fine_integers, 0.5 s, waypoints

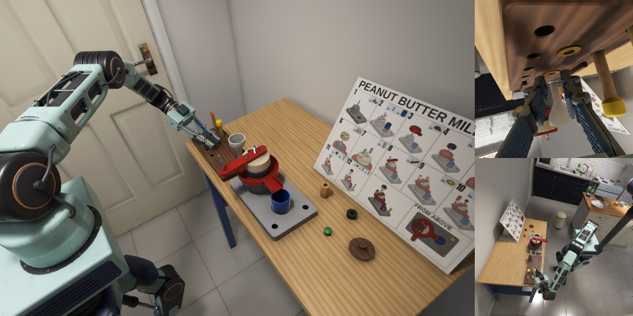R 499 263 48, 27 -82 -50, 95 31 0, 22. Base. Camera 190 -466 640, 36 65 -67, 79 -59 -16
49863,26256,4768,12838,17679,-7408,2173,0,0,0

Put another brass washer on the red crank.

48827,24303,7262,13384,17377,-7707,1884,19,18,0
